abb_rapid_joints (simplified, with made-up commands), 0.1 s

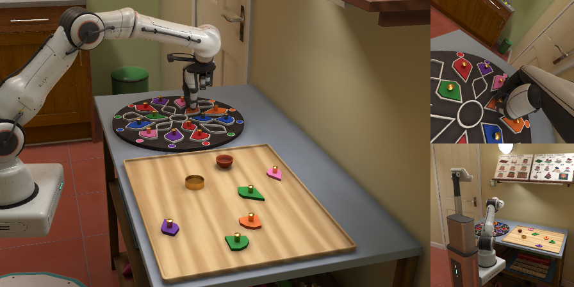R joints -30 39 69 19 73 -104, 591 459 51, 0 0 -100, -13 99 0, 3, tips 22 52 177, 34 76 178, 8 77 178, -14 61 79, -31 60 72. Torso joints 360. Base. Camera 508 -1400 789, 8 90 -43, 100 -8 2
MoveAbsJ [-30.0,38.8,69.0,18.7,73.1,-103.7], v10, fine, tool0;
g_MoveTo 3.3;
Set_thumb [21.9,51.9,176.6];
Set_index [33.9,76.0,178.4];
Set_middle [8.3,77.0,178.2];
Set_ring [-14.3,61.4,79.1];
Set_little [-31.2,59.6,71.9];
Set_torso [359.5];
Set_base [0.0,0.0,0.0];

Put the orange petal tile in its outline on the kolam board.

MoveAbsJ [-30.0,39.4,68.7,18.7,73.4,-104.1], v50, fine, tool0;
g_MoveTo 0.0;
Set_thumb [22.1,59.4,174.4];
Set_index [32.6,71.4,176.6];
Set_middle [8.1,72.8,175.9];
Set_ring [-14.5,61.8,78.8];
Set_little [-30.4,59.2,72.4];
Set_base [0.0,-0.1,0.0];
